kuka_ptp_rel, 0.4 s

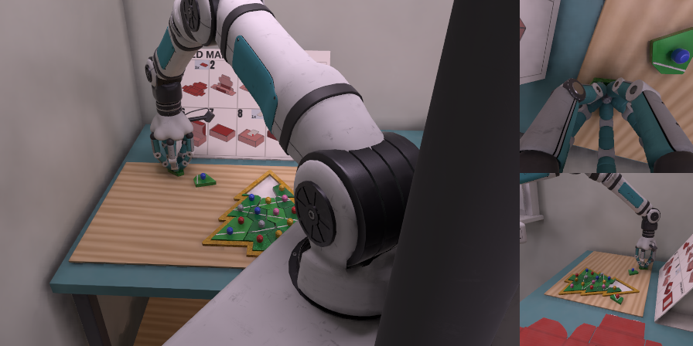R joints 24 63 63 0 54 -119, 684 -281 813, 0 0 -100, -9 100 0, 10, tips 0 -13 147, 12 -4 147, 8 10 147, -7 10 147, -12 -4 147. Torso joints 678. Base. Camera -73 354 1412, 51 -67 -55, -80 -60 0

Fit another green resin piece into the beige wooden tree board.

PTP_REL {A1 0.09, A2 -3.53, A3 1.56, A4 0.00, A5 2.02, A6 1.90}
GRIP(0.0)
